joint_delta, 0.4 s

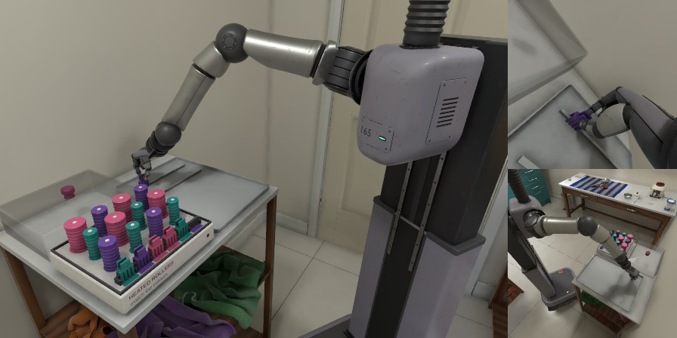R joints 112 39 -3 75 59 25 -50, 523 -510 47, 7 -12 -99, 53 -84 14, 3, tips 13 28 104, 13 49 105, 6 37 59, -8 34 52. Torso joints 811. Base. Camera 610 445 521, -39 -80 -45, -90 44 1

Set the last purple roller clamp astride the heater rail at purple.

R558494473538522505475497t501511497i501489496m500500495r500500497 B500500500
